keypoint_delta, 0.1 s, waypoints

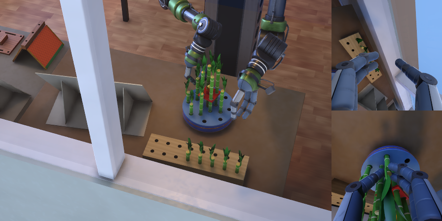R 101 1467 1411, 9 99 -14, 90 -2 44, 5, tips 0 -12 146, 12 12 147, -12 10 147. L 210 1214 1016, -28 84 -47, -61 -53 -59, 34, tips 0 26 145, 12 -24 146, -12 -25 147. Base. Camera 1602, -1 76 65, 100 2 0

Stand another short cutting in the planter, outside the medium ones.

R499516500506500502498500498t500502499i500498500m500498499 L500500499503503504498498498t500500500i500500500m500500500 B500500500
